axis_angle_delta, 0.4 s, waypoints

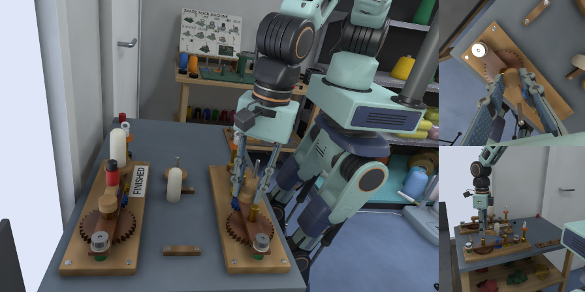R 401 370 120, 1 0 -100, 89 -46 1, 30. Base. Camera 572 824 447, -19 -87 -46, -98 14 15

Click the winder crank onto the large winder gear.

position: -1.2 0.4 0.0; rotation: -0.01 0.02 1.00 16.6; gripper: 1.9
base: 0.0 0.0 0.0
